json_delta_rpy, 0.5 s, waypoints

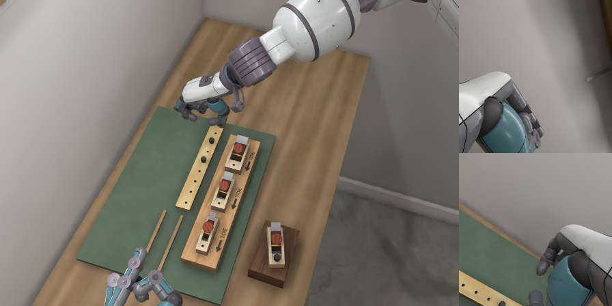R 718 -241 195, -1 -1 -100, 100 7 -1, 14, tips 24 33 133, 26 82 135, 9 55 93. L 603 221 432, 34 -93 17, -94 -34 -1, 0, tips 29 -54 100, 26 -60 154, 8 -54 93. Base. Camera 369 444 1130, 22 -54 -81, -92 -38 1

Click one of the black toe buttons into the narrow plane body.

{"right": {"position": {"x": 0.5, "y": 0.0, "z": -123.2}, "rotation": {"roll": 0.1, "pitch": -0.2, "yaw": -0.1}, "grip": 0.11, "thumb": {"thumb_x": 0.3, "thumb_y": 0.7, "thumb_z": 0.0}, "index": {"index_x": 0.0, "index_y": 0.4, "index_z": 0.0}, "middle": {"middle_x": -0.4, "middle_y": -0.2, "middle_z": -0.3}}, "left": {"position": {"x": 0.0, "y": 0.2, "z": -0.1}, "thumb": {"thumb_x": 0.0, "thumb_y": -0.4, "thumb_z": -0.1}, "index": {"index_x": -0.1, "index_y": 0.3, "index_z": 0.2}, "middle": {"middle_x": 0.2, "middle_y": -0.4, "middle_z": 0.2}}, "base": {"forward": -0.1, "left": -0.1, "turn_left": 0.0}}
